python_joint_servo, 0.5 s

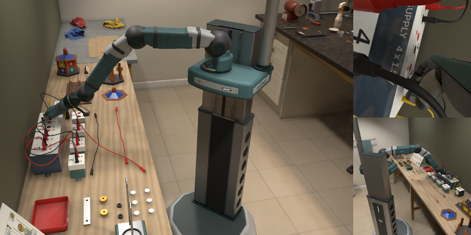R joints 54 79 65 -26 -66, 491 -643 108, -10 -80 -59, 99 -13 1, 0, tips 14 37 105, 18 57 108, 7 45 63. Torso joints 828. Base. Camera 1354 645 947, -72 -47 -50, -55 83 1
arm.servo_j([0.948, 1.372, 1.130, -0.451, -1.148])
arm.gripper.move(0.000)
arm.move_thumb(0.014, 0.037, 0.105)
arm.move_index(0.018, 0.057, 0.108)
arm.move_middle(0.007, 0.045, 0.063)
torso.move(0.828)
base.move(0.000, 0.000, 0.000)

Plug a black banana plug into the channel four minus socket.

arm.servo_j([0.934, 1.287, 1.247, -0.477, -1.160])
arm.gripper.move(0.012)
arm.move_thumb(0.017, 0.027, 0.107)
arm.move_index(0.017, 0.066, 0.108)
arm.move_middle(0.007, 0.044, 0.069)
